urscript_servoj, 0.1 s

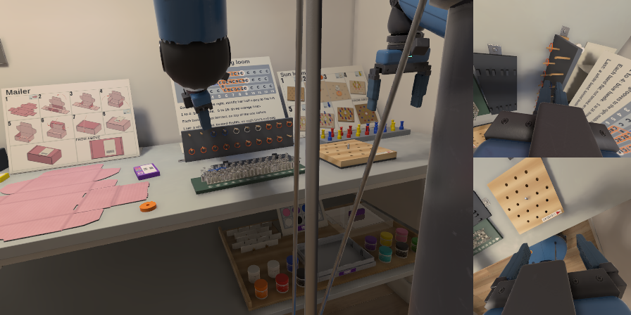R joints -5 -2 119 -1 -109 5, 435 -187 163, 14 0 -99, 0 -100 0, 94. L joints 12 10 93 7 -78 97, 588 297 124, 45 -3 -89, 85 33 41, 11. Torso joints 755. Base. Camera -223 172 250, 96 5 -28, 2 -100 -8
servoj([-0.0907, -0.0362, 2.0716, -0.0158, -1.8946, 0.0810]) # right
rq_move(0) # right
servoj([0.2146, 0.1766, 1.6217, 0.1306, -1.3526, 1.6890]) # left
rq_move(225) # left
set_torso([0.755])
set_base([0.000, 0.000, 0.0000])

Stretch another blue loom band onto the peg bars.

servoj([-0.0902, -0.0370, 2.0727, -0.0153, -1.8945, 0.0808]) # right
servoj([0.2164, 0.1765, 1.6165, 0.1324, -1.3446, 1.6840]) # left
set_base([0.000, 0.000, 0.0002])
